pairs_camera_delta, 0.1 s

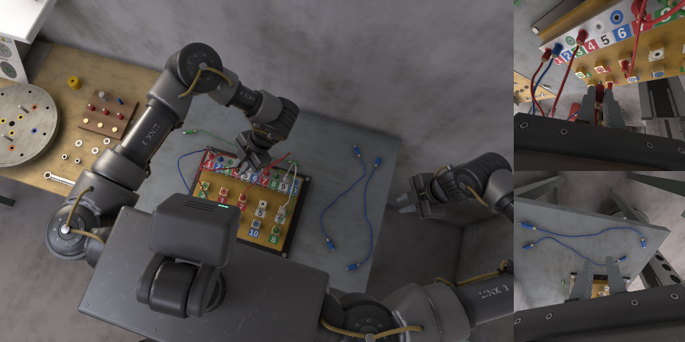R 411 95 1044, -26 32 91, 12 95 -30, 21. L -51 -7 1117, -42 53 74, 53 80 -27, 13. Base. Camera 1238, -4 -30 -95

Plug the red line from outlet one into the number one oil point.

R: position x=-1 y=-1 z=+0 | L: position x=-24 y=+31 z=+31 rotation rx=-1.5 ry=-1.5 rz=+4.8 grip=-13 | base forward=+0 left=+0 turn_left=+0.0
